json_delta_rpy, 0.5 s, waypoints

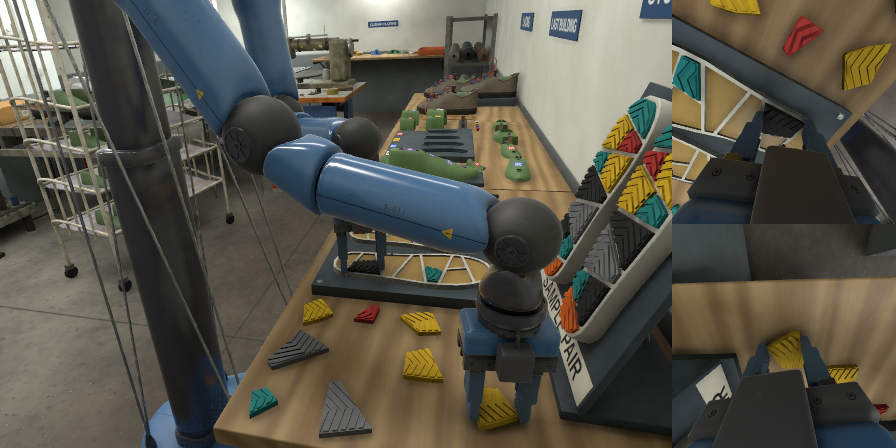R 589 -362 12, 0 0 -100, -99 -16 0, 46. L 371 -93 35, 1 -1 -100, -96 -29 -1, 56. Base. Camera 525 -781 432, -25 88 -41, 97 26 -5

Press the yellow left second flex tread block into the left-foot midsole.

{"right": {"position": {"x": 1.8, "y": -0.5, "z": 24.6}, "rotation": {"roll": 0.0, "pitch": 0.1, "yaw": 0.0}, "grip": 0.39}, "left": {"position": {"x": -0.7, "y": 0.2, "z": -2.4}, "rotation": {"roll": 0.5, "pitch": 0.7, "yaw": 0.0}, "grip": 0.48}, "base": {"forward": 0.2, "left": 0.1, "turn_left": 0.0}}
